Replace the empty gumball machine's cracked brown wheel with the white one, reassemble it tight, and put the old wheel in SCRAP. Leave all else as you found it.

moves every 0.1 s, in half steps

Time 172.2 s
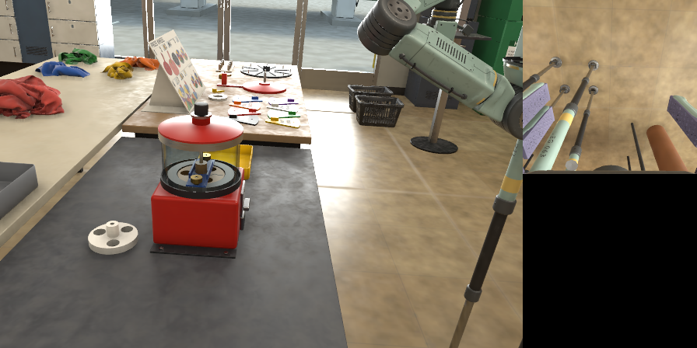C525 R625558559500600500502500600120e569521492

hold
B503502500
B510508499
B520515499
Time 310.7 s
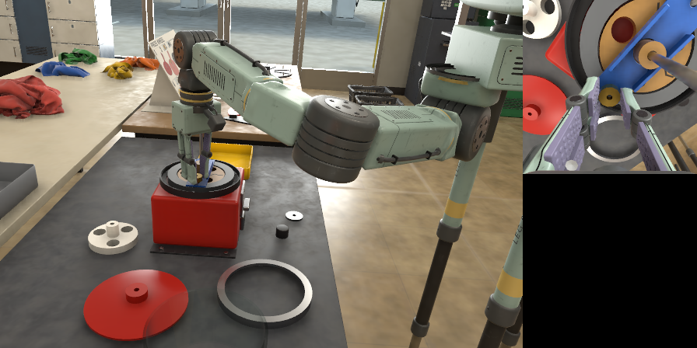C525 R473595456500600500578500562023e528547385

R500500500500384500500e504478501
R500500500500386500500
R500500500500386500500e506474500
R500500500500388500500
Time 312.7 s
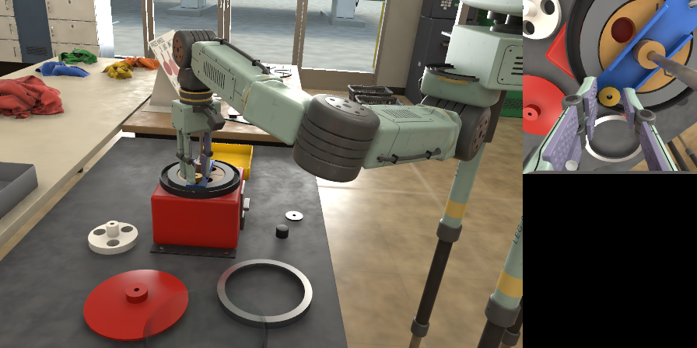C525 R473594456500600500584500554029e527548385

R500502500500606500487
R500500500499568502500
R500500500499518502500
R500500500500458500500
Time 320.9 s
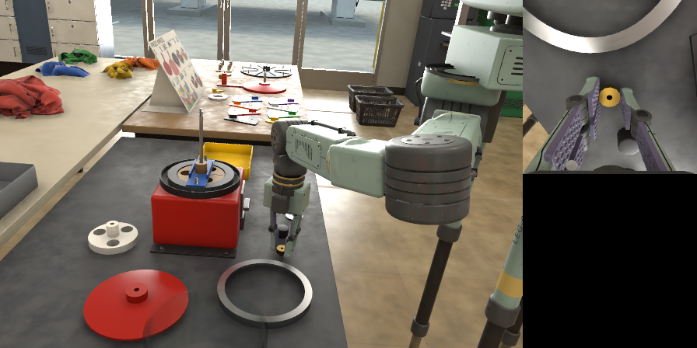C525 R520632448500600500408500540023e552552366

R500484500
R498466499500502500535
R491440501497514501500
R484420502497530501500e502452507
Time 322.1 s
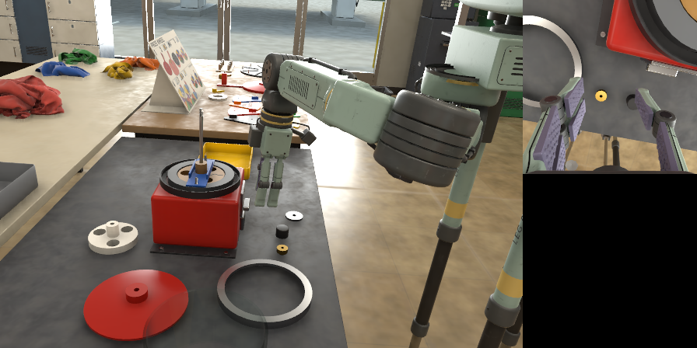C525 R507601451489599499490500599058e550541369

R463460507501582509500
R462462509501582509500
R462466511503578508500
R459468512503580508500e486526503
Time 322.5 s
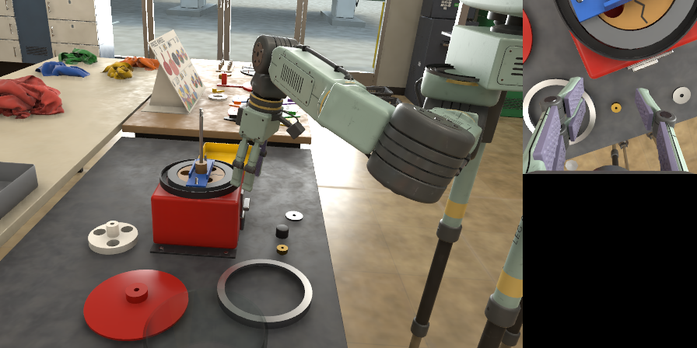C525 R500594453486599507540500592058e549546369

R457472511503580508500e483524506
R454474512506582507500e477528510
R450480513507582505500
R447486514507580505500
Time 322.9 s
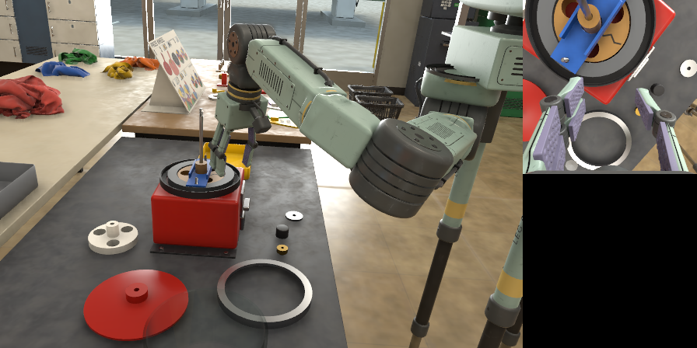C525 R491588455489598518583499556058e544552371

R440494516507578505500
R433500517507570503500e449520538
R435508518506552502500
R446516518501532503500
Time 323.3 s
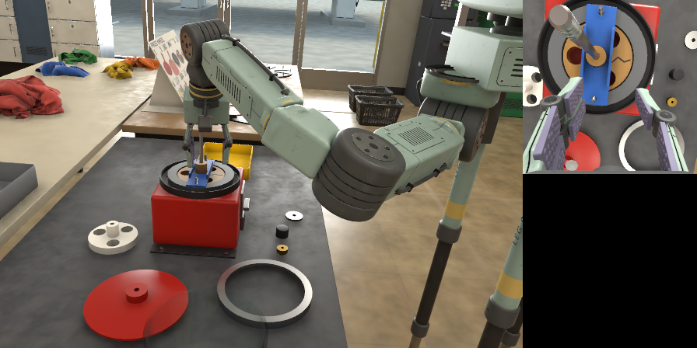C525 R478587459499596527600499506058e534557378

R471526514
R489534513501504503500
R498534510
R502528507
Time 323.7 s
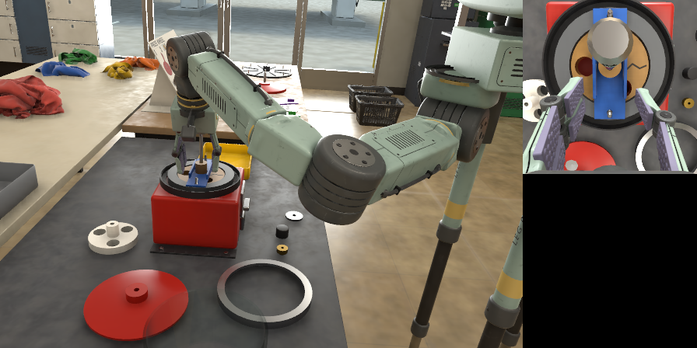C525 R473593462501596528600500496058e530561381

R500520504
R500514504500500500460
R501510503500500500460
R499506502500500500460
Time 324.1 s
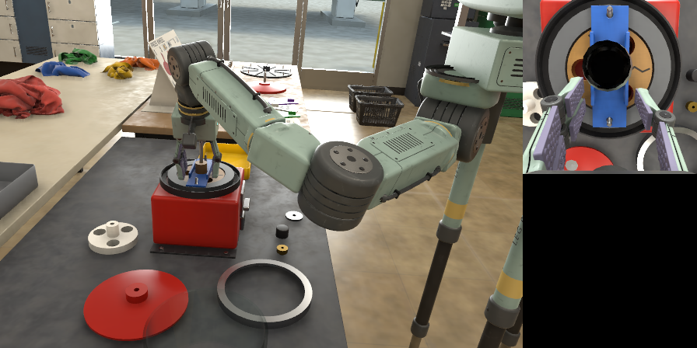C525 R473597463501596528600500496055e530563381

R500502500500498500460
R500500500500500500460
R500500500500500500460
R500500500498500499490
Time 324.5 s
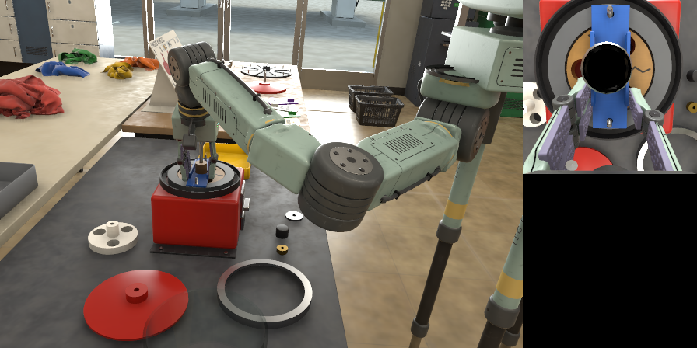C525 R473597463501596528600500496041e530564381

R500500500498500499490
R500500500500500500490
hold
hold
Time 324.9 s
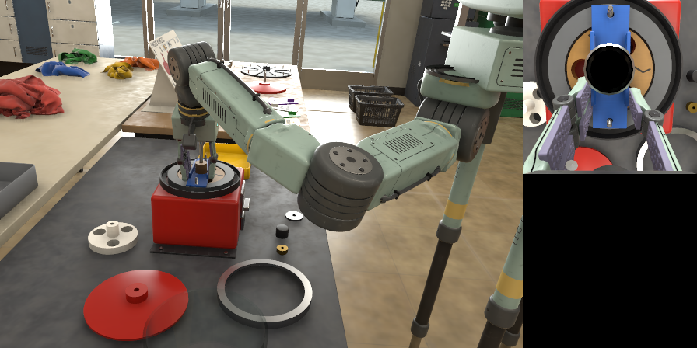C525 R473597463501596528600500496041e530563381

R500484500e498482499
R500464500
R500434500
R500414500
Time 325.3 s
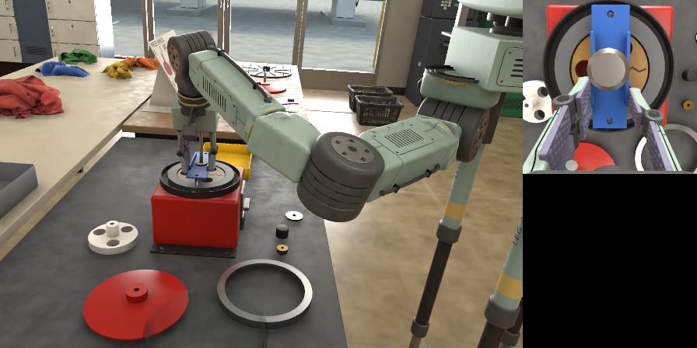C525 R473590463501596528600500496041e530559382

R500400500e490440515
R500396500e492438516
R500396500e496436516
R502400501e504418517
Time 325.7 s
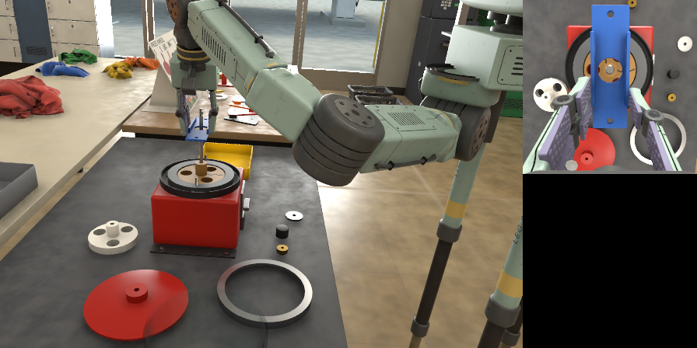C525 R473569463501596528600500496041e528546385

R502416501e509424514
R504434506e505446515
R514460525
R525478546500502500500
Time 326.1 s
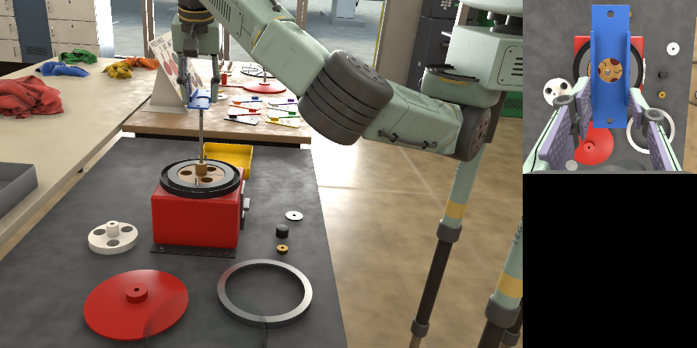C525 R474555465501596528600500496041e529535388

R542490574500504500500
R554500594500508500500e479484533
R560516605500512500500e476490536
R561532603501514498500e472498539
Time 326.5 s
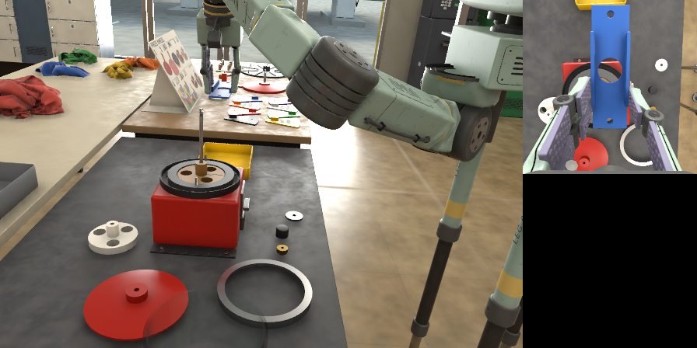C525 R485554483502596527600501491041e525532395

R557552597503516499500e468512539
R556566594503518499500e459532544
R553578591502520501500e456546547
R549582585500518500500e460544549
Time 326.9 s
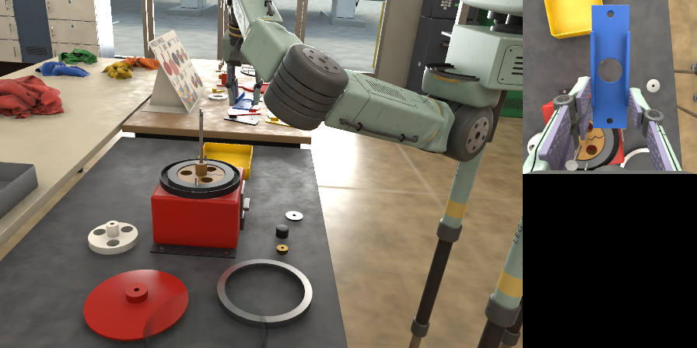C525 R496567503506596527598500479041e517537404

R548586581500518500500e465536553
R547590578500520500500e467538552
R545594577502520501500e469538557
R543592577503518499500e471542558
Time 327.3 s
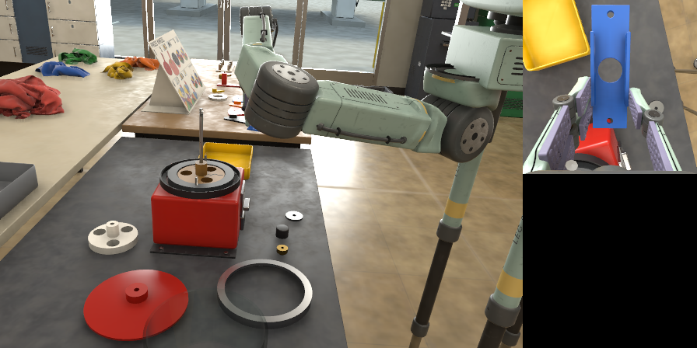C525 R506586519509596525594500465041e510545416

R545592577502518501500e474540563
R545594577502518501500e476542574
R544596575500516500500e479546571
R538596568500514500500e484546569
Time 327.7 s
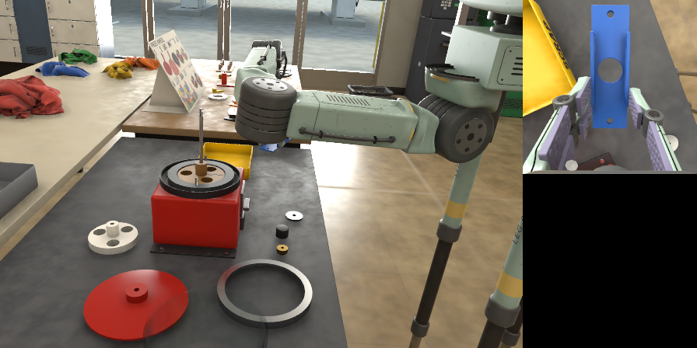C525 R516606535513596524589500454041e505553430

R533596560502510501500e490544560
R526592549502506501500e492542548
R516578530
R506562513
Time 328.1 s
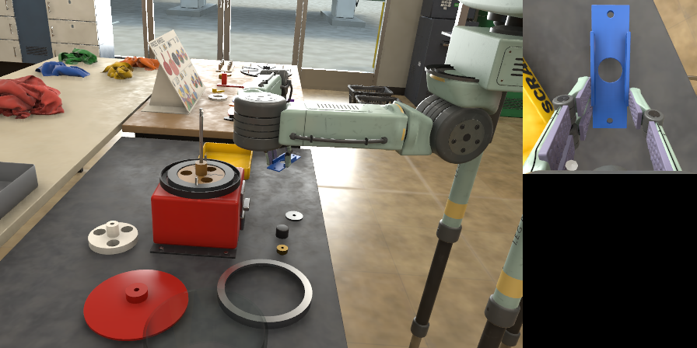C525 R522624545514596523586500449041e503562441

R501544503
R499532502
R500522500500502500500
R500516500
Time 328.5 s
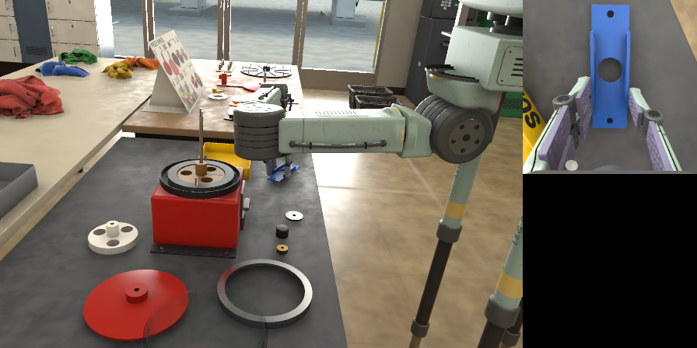C525 R522632546514596524586500449041e504567442

R498508499
hold
hold
hold
R500500500500498500517
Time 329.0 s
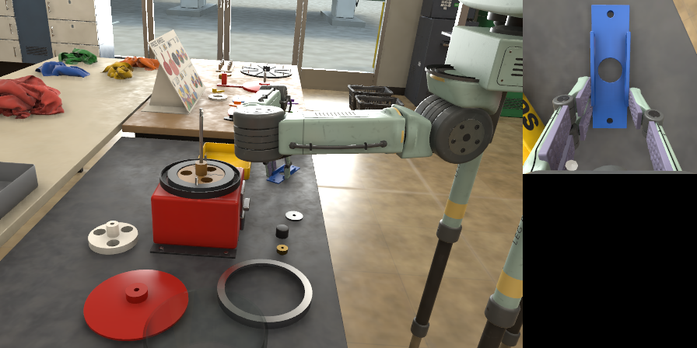C525 R522633546514596524586500448041e504567442

hold
R500498500500500500500
R500496500
R497486497
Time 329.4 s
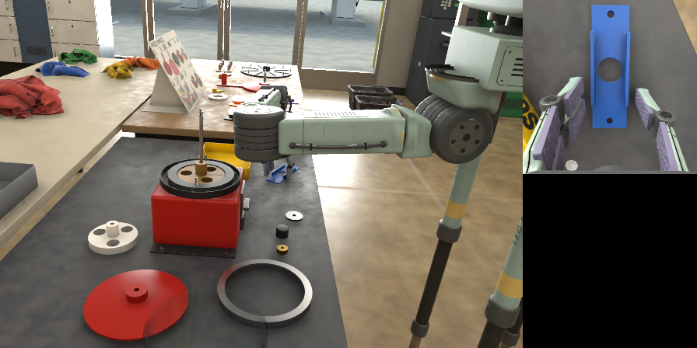C525 R522633546514596524586500449058e504567442

R495470492500500500488e499476491
R492446482500498500500
R485428473500492500500
R475414454503476499500
